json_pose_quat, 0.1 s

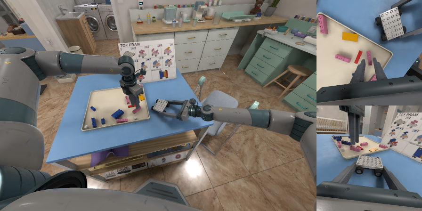R 594 68 821, 25 90 -35, 96 -27 0, 95. L 545 243 861, 0 0 -100, -48 -88 0, 30. Base. Head 12 49. Camera 132 16 1374, 64 13 -75, 20 -98 0
{"right": {"position": [0.594, 0.068, 0.821], "rotation": [0.346, -0.653, -0.497, -0.455], "gripper": 0.095}, "left": {"position": [0.545, 0.243, 0.861], "rotation": [0.000, -0.969, 0.246, -0.002], "gripper": 0.030}, "base": [0.000, 0.000, 0.000], "head": [0.202, 0.851]}

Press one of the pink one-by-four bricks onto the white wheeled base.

{"right": {"position": [0.594, 0.068, 0.820], "gripper": 0.085}, "left": {"position": [0.545, 0.243, 0.862], "rotation": [0.001, -0.969, 0.245, -0.002]}}
